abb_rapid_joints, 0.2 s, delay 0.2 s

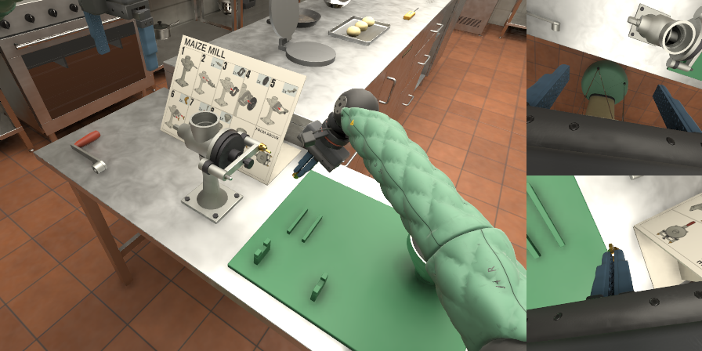R joints 98 51 -97 91 -62 79 -130, 829 -257 95, -12 42 -90, 24 89 38, 3. L joints 103 30 -66 106 -70 115 -97, 640 38 378, 0 0 -100, 0 -100 0, 110. Torso joints 498. Base. Camera 267 -444 620, 65 33 -69, 49 -87 4
T_ROB_R: MoveAbsJ [97.8,50.8,-96.6,91.5,-61.9,78.6,-129.6], vmax, fine, tool0;
T_ROB_R: g_MoveTo 3.0;
T_ROB_L: MoveAbsJ [102.6,29.5,-65.9,106.1,-69.8,115.1,-96.6], vmax, fine, tool0;
T_ROB_L: g_MoveTo 110.0;
Set_torso [497.8];
Set_base [0.0,0.0,0.0];

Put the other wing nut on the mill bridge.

T_ROB_R: MoveAbsJ [93.4,57.5,-91.2,97.6,-50.0,72.3,-125.0], vmax, fine, tool0;
T_ROB_R: g_MoveTo 0.0;
T_ROB_L: MoveAbsJ [102.6,29.5,-65.9,106.1,-69.9,115.1,-96.7], vmax, fine, tool0;
